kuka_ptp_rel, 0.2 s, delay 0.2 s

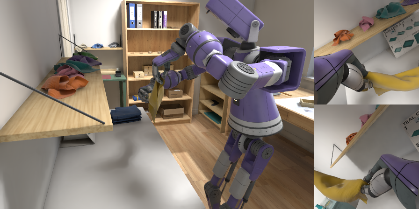R joints 29 63 -32 99 148 -34 -6, 454 -177 1096, -7 98 -17, 100 7 0, 0, tips 14 37 125, 21 49 125, 3 46 125, -13 47 122. L joints 99 32 -62 114 65 -95 71, 455 25 1238, -1 -17 -99, -99 11 -1, 0, tips 15 -38 125, 21 -51 126, 5 -44 123, -13 -47 121. Torso joints 525. Base. Camera 725 930 1460, -26 -91 -33, -96 27 2

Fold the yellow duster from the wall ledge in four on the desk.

R: GRIP(47.5)
R: SET_thumb({thumb_x 0.0, thumb_y -14.4, thumb_z 0.1})
R: SET_index({index_x -0.5, index_y 11.0, index_z -1.7})
R: SET_middle({middle_x 0.9, middle_y 6.4, middle_z -2.3})
R: SET_ring({ring_x 1.6, ring_y -0.1, ring_z -1.4})
